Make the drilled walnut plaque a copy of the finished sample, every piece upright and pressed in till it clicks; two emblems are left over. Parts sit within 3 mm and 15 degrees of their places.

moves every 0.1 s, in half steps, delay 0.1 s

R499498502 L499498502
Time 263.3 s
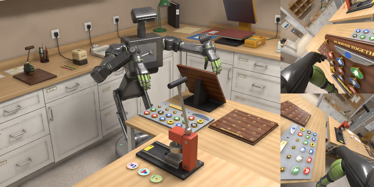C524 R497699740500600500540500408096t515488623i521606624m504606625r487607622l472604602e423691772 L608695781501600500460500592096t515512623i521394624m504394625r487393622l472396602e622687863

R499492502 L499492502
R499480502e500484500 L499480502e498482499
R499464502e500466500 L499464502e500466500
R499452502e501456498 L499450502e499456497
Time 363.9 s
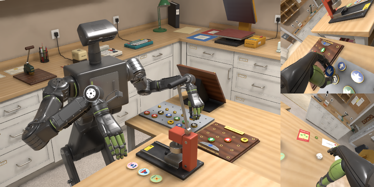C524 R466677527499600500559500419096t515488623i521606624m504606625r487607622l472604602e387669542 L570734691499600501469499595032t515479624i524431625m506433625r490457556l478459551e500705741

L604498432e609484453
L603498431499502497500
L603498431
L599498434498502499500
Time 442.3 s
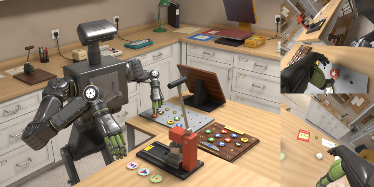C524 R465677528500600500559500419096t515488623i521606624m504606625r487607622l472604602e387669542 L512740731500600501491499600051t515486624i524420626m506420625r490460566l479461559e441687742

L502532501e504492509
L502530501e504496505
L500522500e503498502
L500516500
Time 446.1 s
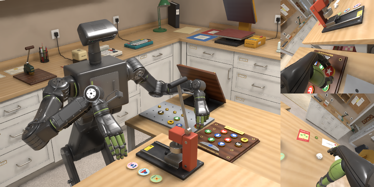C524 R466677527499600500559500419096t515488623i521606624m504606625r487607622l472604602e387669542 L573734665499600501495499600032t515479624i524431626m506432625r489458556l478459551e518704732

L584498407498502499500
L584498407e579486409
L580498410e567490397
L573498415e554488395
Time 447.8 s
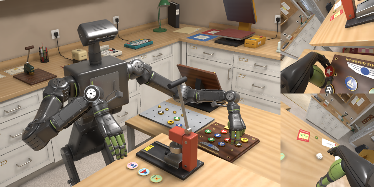C524 R466677527499600500559500419096t515488623i521606624m504606625r487607622l472604602e387669542 L608735626500600500496500600032t514479624i524431626m506432625r490457556l478459551e549696692

hold
hold
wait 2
L500514500500498500500
L502530501
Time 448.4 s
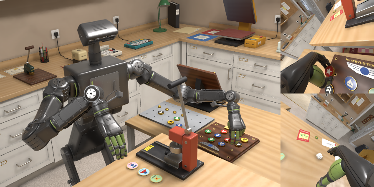C524 R466677527499600500559500419096t515488623i521606624m504606625r487607622l472604602e387669542 L608735626500600500496500600032t514479624i524431626m506432625r490457556l478459551e549696692

L502536501
L501532503
L499526502
L497520501
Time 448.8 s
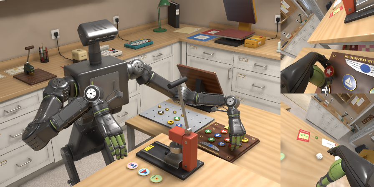C524 R466677527499600500559500419096t515488623i521606624m504606625r487607622l472604602e387669542 L609742627500600500495500600032t514479624i524431626m506432625r490457556l478459551e548698691

L497514501
L498506499
L498500499
L497498501500498500500
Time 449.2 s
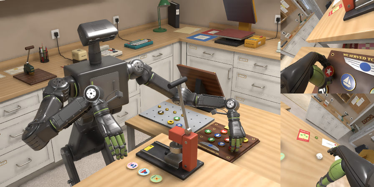C524 R466677527499600500559500419096t515488623i521606624m504606625r487607622l472604602e387669542 L609746627500600500496500600032t514479624i524431626m506432625r490457556l478459551e547699690

Lt502486497
hold
hold
hold
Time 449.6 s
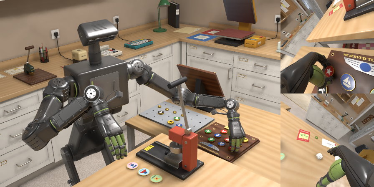C524 R466677527499600500559500419096t515488623i521606624m504606625r487607622l472604602e387669542 L609746627500600501495499600032t514479624i524431626m506432625r490457556l478459551e547699690

hold
L497494501
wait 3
L497498501t501493499i499504499m500503499
Lt500501500i500501500m500501500
Lt500502500i500498500m500498500
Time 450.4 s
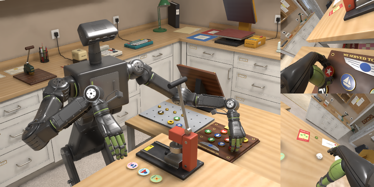C524 R466677527499600500559500419096t515488623i521606624m504606625r487607622l472604602e387669542 L609746627500600501495499600033t514479624i524431626m506432625r490457556l478459551e547699690

Lt500504500i500496500m500496500
Lt500506500i500491500m500491500r500501502l500501501
Lt501504500r500502504l500501504
Lt501501500i500496500r500501503l500501503
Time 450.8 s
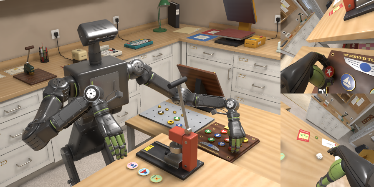C524 R466677527499600500559500419096t515488623i521606624m504606625r487607622l472604602e387669542 L609746627500600501495499600045t514485624i524424626m506425625r490458557l478459552e547699690

Lt501499500r500501507l501501505
L497492501l501501504
L497484501t500499500r500501505l501501504
L498480503
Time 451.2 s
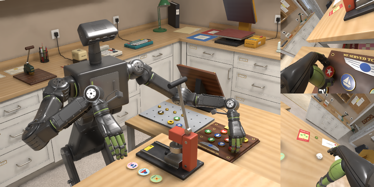C524 R466677527499600500559500419096t515488623i521606624m504606625r487607622l472604602e387669542 L609745627500600501495499600047t515485624i524422626m506422625r490459565l478461558e547699690

L498480508
L497486517503500499500
L495492529504500500500
L495498534504500500500
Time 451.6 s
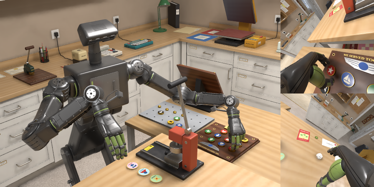C524 R466677527499600500559500419096t515488623i521606624m504606625r487607622l472604602e387669542 L609742629500600502495498600047t515484624i524422626m506422625r490460566l479461559e548698692

L496502528
L496504516502500501500
L497508505
L497512501
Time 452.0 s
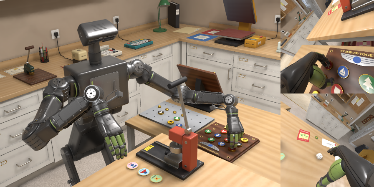C524 R466677527499600500559500419096t515488623i521606624m504606625r487607622l472604602e387669542 L608744634500600504495496600047t515484624i524422626m506422625r490460566l479461559e547698696

L497512501
L498516503
L498520503i499499500
L498522503m501499501
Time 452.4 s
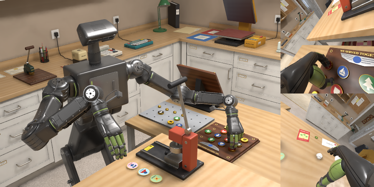C524 R465677527500600500559500419096t515488623i521606624m504606625r487607622l472604602e387669542 L608744634500600502495498600046t515484624i524423625m506424625r490460566l479461559e547698696

Lm501498501
hold
Lm501497501
Li499498500
L498510503t500502500i499495500m501494501
L498496503i499494501m501493502
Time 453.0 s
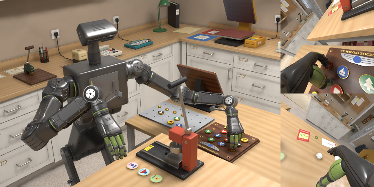C524 R465677527500600500559500419096t515488623i521606624m504606625r487607622l472604602e387669542 L608745634500600501495499600045t515484624i524424625m506424625r490460566l479461559e547698695

L495478504
L495460504m500494501
L488450521i500502500m499501499
L476452551500498500500m499503499
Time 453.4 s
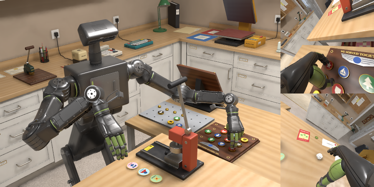C524 R466677527499600500559500419096t515488623i521606624m504606625r487607622l472604602e387669542 L608741635500600504495496600053t515486624i523418626m507417626r490460566l479461559e548697697

L464466581500496500500
L454482603500494500500
L446494612500492500500m500501500
L441498614499492502500e427514590
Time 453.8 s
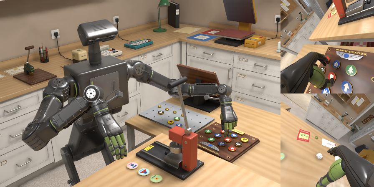C524 R466677527499600500559500419096t515488623i521606624m504606625r487607622l472604602e387669542 L602734650500600503492497600051t515486624i523420626m506420625r490460566l479461559e542696715

L438498612499492502500e418524573
L433498612500492500500
L431500611500492500500
L428500609501492503500
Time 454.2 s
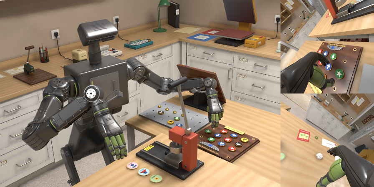C524 R466677527499600500559500419096t515488623i521606624m504606625r487607622l472604602e387669542 L590733672500600502486498599051t515486624i523420626m506420625r490460566l479461559e524700732

L424500607501492503500
L422500603500492500500
L417502600500492500500
L411502597499492502500
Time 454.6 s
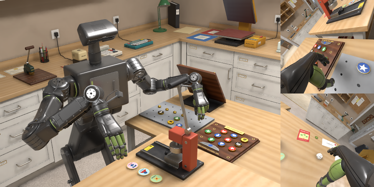C524 R466677527499600500559500419096t515488623i521606624m504606625r487607622l472604602e387669542 L575733695500600502480498598051t515486624i523420626m506420625r490460566l479461559e502703742

L409500593499492502500
L408500591499492502500
L405502589499490502500
L402502585500490500500
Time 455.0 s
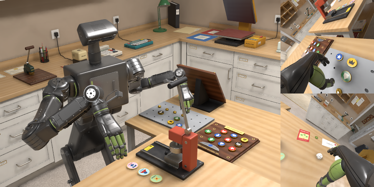C524 R466677528499600500559500419096t515488623i521606624m504606625r487607622l472604602e387669542 L553733718500600501473499596051t515486624i523420626m506420625r490460566l479461559e479702745

L402502581500492500500
L404502573499494502500
L416506561499494502500
L435514546
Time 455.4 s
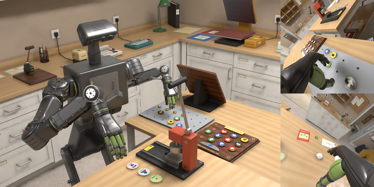C524 R465677528500600500559500419096t515488623i521606624m504606625r487607622l472604602e387669542 L532734736501600500467500594051t515486624i523420626m506420625r490460566l479461559e457698743

L458520529
L482522513
L497516501
L503508499
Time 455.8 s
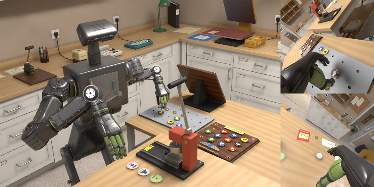C524 R465677528500600500559500419096t515488623i521606624m504606625r487607622l472604602e387669542 L522737743500600500466500594051t515486624i523420626m506420625r490460566l479461559e449697740

hold
hold
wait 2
L501498498
L504500497
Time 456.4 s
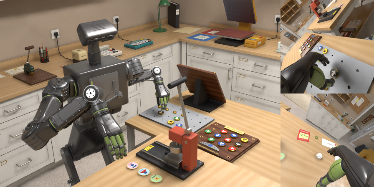C524 R465677528500600500559500419096t515488623i521606624m504606625r487607622l472604602e387669542 L522739743500600500466500594051t515486624i523420626m506420625r490460566l479461559e450697740

hold
hold
hold
L501508498
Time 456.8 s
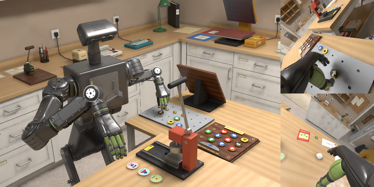C524 R465677528500600500559500419096t515488623i521606624m504606625r487607622l472604602e387669542 L523739743500600500466500594051t515486624i523420626m506420625r490460566l479461559e450697740

L501520498
L501528498502498501500
L501532498
L501530498
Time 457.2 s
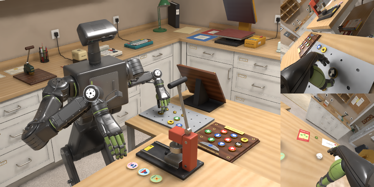C524 R465677528500600500559500419096t515488623i521606624m504606625r487607622l472604602e387669542 L523743742500600501465499594051t515486624i523420626m506420625r490460566l479461559e450699739

L500524500
L500516500
L500510500
hold
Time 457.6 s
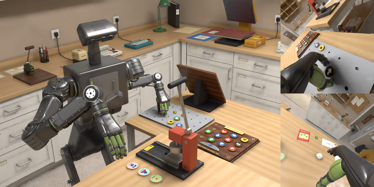C524 R465677528500600500559500419096t515488623i521606624m504606625r487607622l472604602e387669542 L523748742500600501465499594051t515486624i523420626m506421625r490460566l479461559e451701738

L500504500500500500500
hold
Li501501500
Lt500494500i501506500m500506500
Lt500488500i500512500m500512500
Li500512500m500512500
